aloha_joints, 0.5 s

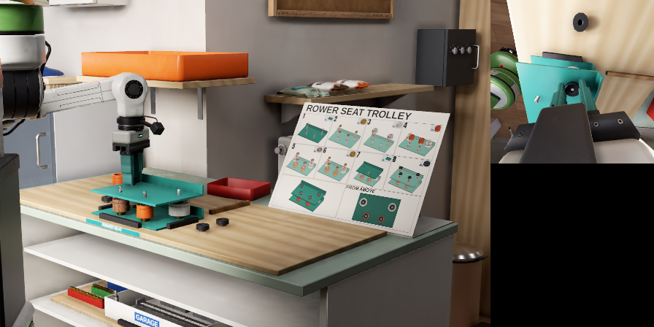R joints -25 77 82 98 -78 -99 -131, 751 -199 91, 0 0 -100, 86 -50 0, 27. Torso joints 428. Base. Camera -1092 -309 449, 98 -9 -17, -9 -100 0
[-0.433, 1.344, 1.438, 1.716, -1.360, -1.735, -2.295, 0.28, 0.428, 0.000, 0.000, 0.000]

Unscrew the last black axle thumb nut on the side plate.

[-0.431, 1.311, 1.401, 1.720, -1.337, -1.770, -2.811, 0.44, 0.427, 0.000, 0.000, 0.000]
